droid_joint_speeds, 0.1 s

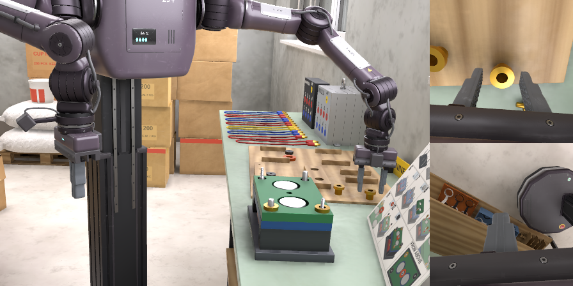R joints 103 71 -121 122 -72 -6 49, 370 -299 167, 0 0 -100, -100 0 0, 0. L joints 82 62 -122 64 -52 13 51, 461 525 42, 0 0 -100, 73 68 0, 48. Torso joints 843. Base. Camera 1186 -591 491, -77 58 -26, 60 80 3

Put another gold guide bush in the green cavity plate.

[0.00, -0.01, 0.00, -0.01, 0.00, 0.00, 0.00, 1.00, 0.00, -0.01, 0.00, -0.01, 0.00, 0.01, 0.00, 0.56, 0.000, 0.000, 0.000, 0.00]
